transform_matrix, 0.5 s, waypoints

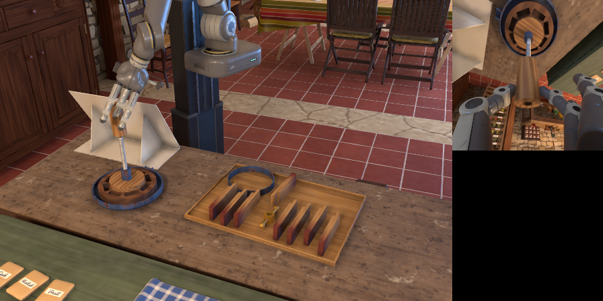R 138 -555 335, -32 -35 -88, 73 -68 0, 41, tips 0 -33 176, 30 95 176, 0 31 178, -30 94 176. Base. Camera 1410 -1296 957, -62 61 -49, 71 71 -2
matrix: 0.597 0.734 -0.324 0.138 0.642 -0.679 -0.355 -0.555 -0.481 0.003 -0.877 0.335; gripper: 0.041; thumb: 0.000 -0.033 0.176; index: 0.030 0.095 0.176; middle: 0.000 0.031 0.178; ring: -0.030 0.094 0.176
base: 0.000 0.000 0.000

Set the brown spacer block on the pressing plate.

matrix: 0.603 0.733 -0.316 0.139 0.627 -0.680 -0.379 -0.552 -0.493 0.031 -0.870 0.249; gripper: 0.026; thumb: 0.000 -0.011 0.169; middle: 0.000 -0.003 0.165
